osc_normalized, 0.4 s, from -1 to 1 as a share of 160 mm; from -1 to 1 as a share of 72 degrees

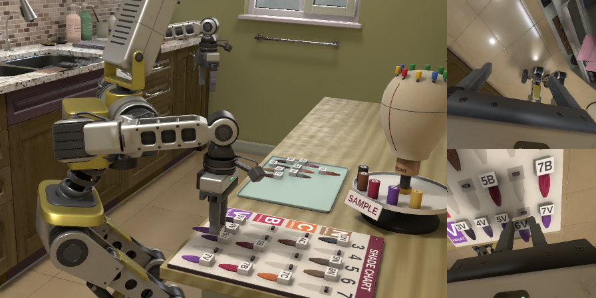R 134 -539 69, 0 -1 -100, -63 -78 0, 29. L 405 343 180, 0 0 -100, 0 -100 0, 110. Base. Camera -238 -1503 568, 35 89 -31, 94 -35 5

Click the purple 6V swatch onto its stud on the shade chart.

[-0.019, -0.018, 0.003, 0.006, -0.003, -0.016, 1.00, 0.000, 0.000, 0.000, 0.000, 0.000, 0.000, -1.00, 0.000, 0.000, 0.000]
